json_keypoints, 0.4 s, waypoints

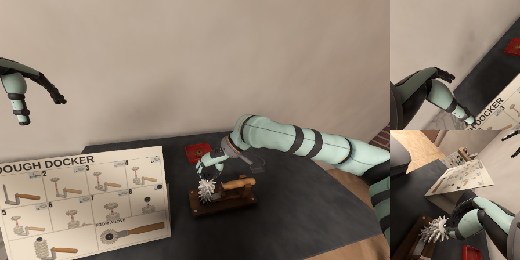R 432 -104 170, 0 0 -100, 17 99 0, 21, tips 12 22 104, 20 56 105, 5 57 105. L 489 274 397, 0 0 -100, -100 0 0, 81, tips 13 10 103, 18 -89 104, 3 -90 105. Base. Camera 184 -13 532, 81 -13 -58, -14 -99 3
{"right": {"points": [432.8, -104.3, 290.0, 428.9, -124.5, 170.0, 435.8, -83.8, 170.0], "thumb": [12.2, 22.5, 104.2], "index": [19.6, 55.6, 104.7], "middle": [4.9, 57.0, 105.4]}, "left": {"points": [489.3, 274.7, 516.7, 438.9, 274.3, 396.7, 539.5, 274.6, 396.6], "thumb": [12.7, 10.3, 103.3], "index": [17.8, -89.0, 104.3], "middle": [3.5, -89.5, 105.2]}, "base": [0.0, 0.0, 0.000]}

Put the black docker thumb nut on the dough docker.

{"right": {"points": [431.7, -104.5, 282.6, 429.7, -117.2, 162.6, 434.0, -91.6, 162.6], "thumb": [12.1, 31.0, 102.2], "index": [19.1, 52.6, 103.9], "middle": [4.9, 51.0, 103.4]}, "left": {"points": [489.5, 274.8, 516.6, 439.1, 274.4, 396.6, 539.7, 274.6, 396.5]}, "base": [0.0, 0.2, 0.000]}
